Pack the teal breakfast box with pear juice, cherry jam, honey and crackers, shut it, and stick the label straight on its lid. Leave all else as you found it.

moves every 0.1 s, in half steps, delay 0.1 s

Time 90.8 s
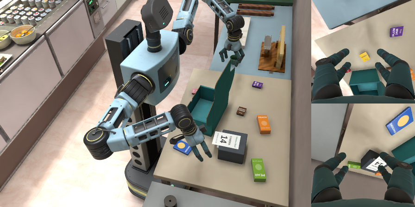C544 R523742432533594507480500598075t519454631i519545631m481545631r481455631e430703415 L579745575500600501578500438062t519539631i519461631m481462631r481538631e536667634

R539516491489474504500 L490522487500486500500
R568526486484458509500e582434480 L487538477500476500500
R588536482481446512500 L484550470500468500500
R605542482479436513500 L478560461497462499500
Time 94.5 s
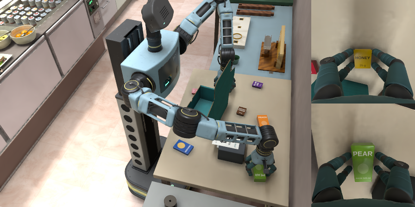C544 R582778425500600500400500509049t519468631i519534631m481534631r481466631e508703432 L569780559500600500599500485038t519526631i519472631m481473631r481527631e564670612

Rt500505500i500495500m500495500r500505500 Lt500499500i500501500m500500501r500498500
Rt500505500i500495500m500495500r500505500 Lt500497499i500505499m500504499r500495499
Rt500499500i500499500m500498500r500505500 Lt500496498i500506498m500506498r500495498
Rt500501500i500497499m500497499r500503499 Li500508498m500508498r500494498
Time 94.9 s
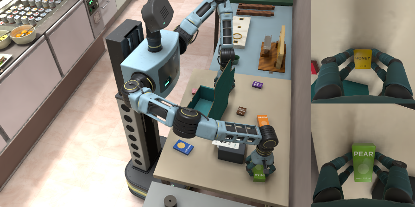C544 R582778425500600500400500509043t519471631i519531631m481530631r481470631e508703432 L569780559500600500599500485035t519525631i519473631m481473631r481525631e564670612

Rt500504499i500493498m500493498r500506498 Lt500496499
Ri500493499m500493499r500505499 Li500506499m500506499r500495499
R497486499r500506499 L498490501
R495466498 L498474501
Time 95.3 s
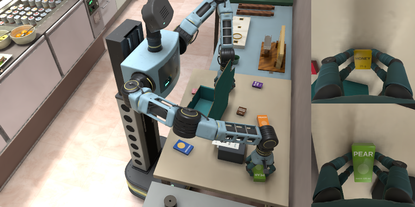C544 R582778425500600500400500509042t519471631i519530631m481529631r481471631e508703432 L569780559500600500599500485033t519524631i519475631m481475631r481524631e564670612

R488438492504506500500 L502454506498506501500
R474412484508514499500 L510436513498516501500
R451398481511524500500e450440462 L517424526496532501500
R422396488509532501500 L524414538497546503500
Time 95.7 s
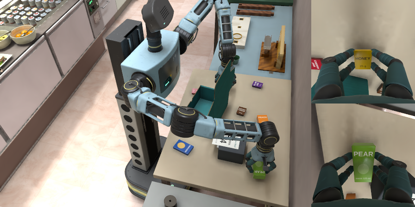C544 R580768423500600502401500514042t519472631i519530631m481529631r481471631e506699430 L570772560500600499598500480033t519524631i519475631m481475631r481525631e559668617

R393412498505536502500 L529414544497556503500
R370434509501536502500 L530416548496558501500
R360458516496532501500 L527424545496556501500
R362472517494530502500 L523434540496550501500
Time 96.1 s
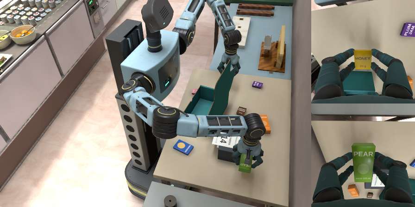C544 R563754423501600504406500533042t519472631i519530631m481529631r481471631e490688420 L575758567498600497588500452033t519524631i519475631m481475631r481525631e547669629

R375480516494526502500 L517452532496538501500
R392486515495522504500 L510472520
R421490512497516503500 L506488509
R453494506
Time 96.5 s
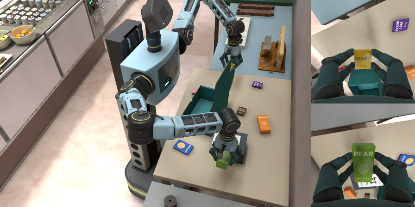C544 R543751425501600500411501546042t519472631i519530631m481529631r481471631e470685414 L578751572496600495576500435033t519524631i519475631m481475631r481525631e540670635

L500498500502500499500
R492500501
hold
hold
